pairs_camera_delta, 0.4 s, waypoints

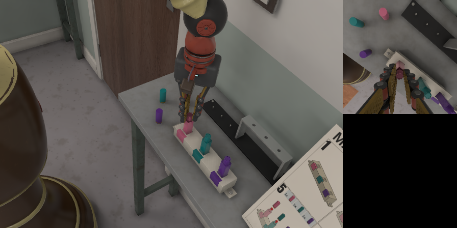R 48 -3 826, -6 65 76, 96 24 -14, 14. Base. Camera 729, 7 -65 -76

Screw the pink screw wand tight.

position x=-2 y=+1 z=+0 rotation rx=-3.0 ry=+33.2 rz=+39.3 grip=-5 | base forward=+0 left=+0 turn_left=+0.0
